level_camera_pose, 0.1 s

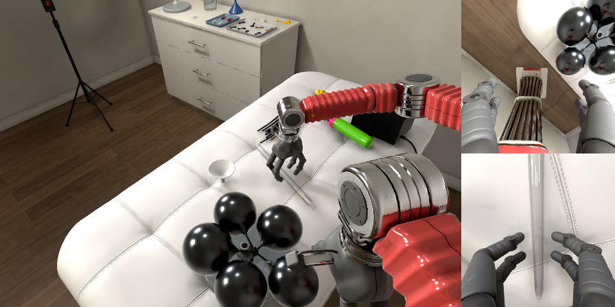R 145 729 712, 0 100 -1, 89 0 46, 43, tips 18 -29 146, 18 30 147, -18 30 147, -18 -30 147. L 139 466 189, 0 100 0, -5 0 100, 126, tips 18 74 147, 18 -74 147, -18 -74 147, -18 74 147. Camera 759, -4 67 74, 100 5 0
R536682428500600499589500546043t500500500i500500500m500500500r500500500 L535617297500600500495500600126t500500500i500500500m500500500r500500500

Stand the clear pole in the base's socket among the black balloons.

R536685428500600500589500546034t500505500i500495500m500495500r500505500
